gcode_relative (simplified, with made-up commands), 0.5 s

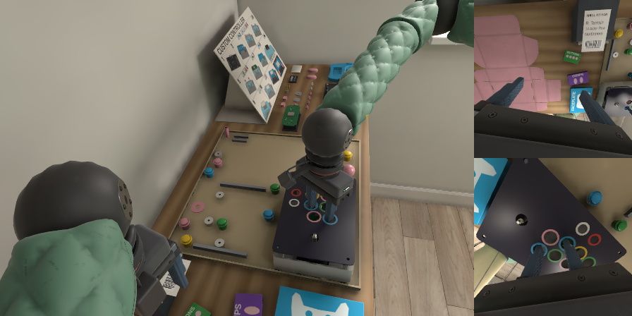R 657 2 881, 0 0 -100, 93 -36 0, 39. L 742 394 1043, 0 0 -100, 0 -100 0, 110. Base. Camera 514 461 1447, 46 -61 -65, -84 -52 -11

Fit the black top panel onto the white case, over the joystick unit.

T1 G91 G1 X-0.2 Y-0.4 Z-8.2 A0.0 B0.0 C0.0 S29.4
